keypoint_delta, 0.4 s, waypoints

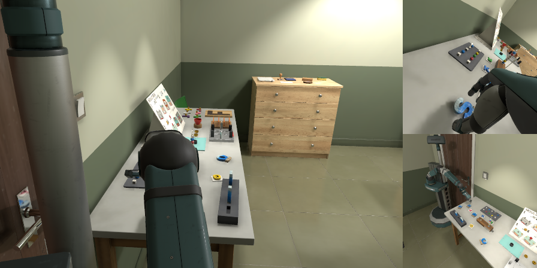R -155 567 880, -14 99 0, 0 0 100, 37, tips 15 10 125, 15 81 126, 6 44 74. Base. Camera 635, 1 35 94, 100 -2 0

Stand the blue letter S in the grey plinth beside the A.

R501529523498500508499499494t501506499i501493500m500500499 B500500500
